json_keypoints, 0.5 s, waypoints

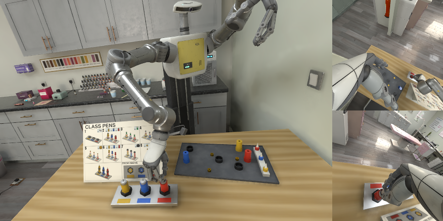R 641 -548 103, -1 11 -99, 41 -91 -11, 12, tips 16 34 134, 25 61 136, 6 63 135, -11 47 60. L 693 -204 585, -42 -54 -73, -79 -17 59, 104, tips 9 10 133, 25 -112 135, 6 -113 135, -11 -113 131. Base. Camera 1109 -708 593, -83 38 -40, 46 88 -12
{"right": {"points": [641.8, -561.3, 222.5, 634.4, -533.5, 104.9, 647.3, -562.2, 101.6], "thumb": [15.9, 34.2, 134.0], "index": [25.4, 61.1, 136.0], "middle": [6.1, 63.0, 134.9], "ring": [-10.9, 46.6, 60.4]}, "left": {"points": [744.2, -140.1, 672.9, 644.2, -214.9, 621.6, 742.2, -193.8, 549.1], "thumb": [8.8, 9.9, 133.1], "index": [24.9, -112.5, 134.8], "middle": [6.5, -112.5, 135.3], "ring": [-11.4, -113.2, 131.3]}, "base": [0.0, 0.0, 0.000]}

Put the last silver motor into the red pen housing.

{"right": {"points": [635.5, -543.8, 218.0, 638.4, -536.0, 97.8, 641.6, -556.2, 98.3], "thumb": [16.9, 51.2, 128.4], "index": [23.7, 50.4, 131.8], "middle": [6.1, 57.9, 132.9], "ring": [-10.9, 46.7, 60.4]}, "left": {"points": [744.4, -139.0, 672.9, 644.4, -213.8, 621.7, 742.3, -192.8, 549.1]}}
